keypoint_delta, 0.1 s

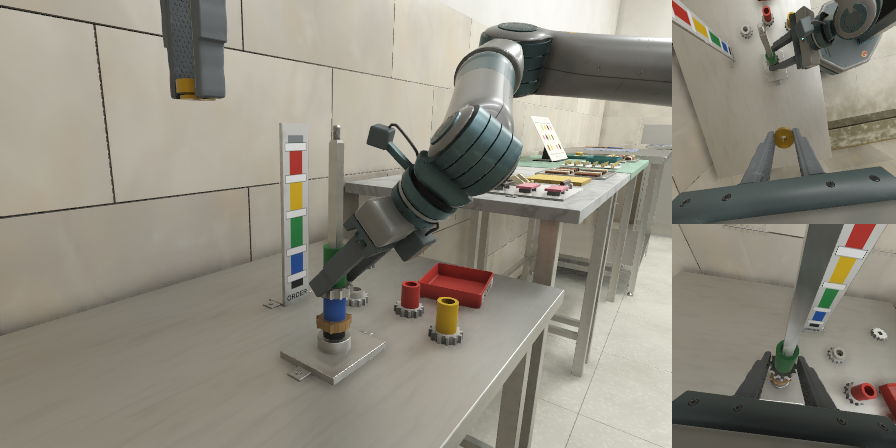R 1 204 529, -53 71 46, 66 0 75, 47. L -124 -36 377, 0 100 0, 73 0 -68, 33. Base. Camera 318, 0 23 97, 100 -1 0

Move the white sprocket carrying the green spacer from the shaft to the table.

R500494500507500507494500492 L500500500477499522523499478 B500500500
